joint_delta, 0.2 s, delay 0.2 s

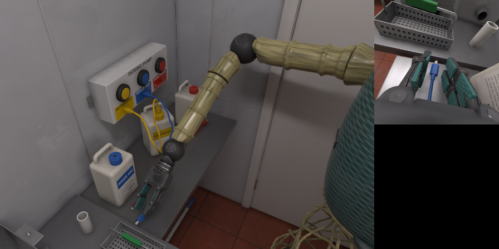R joints 85 15 57 91 -17 -5 97, 702 241 56, 7 82 -57, 100 -9 0, 34. Torso joints 717. Camera 292 674 898, 37 -69 -63, -88 -48 0

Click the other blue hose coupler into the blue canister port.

R471488508469498496486500
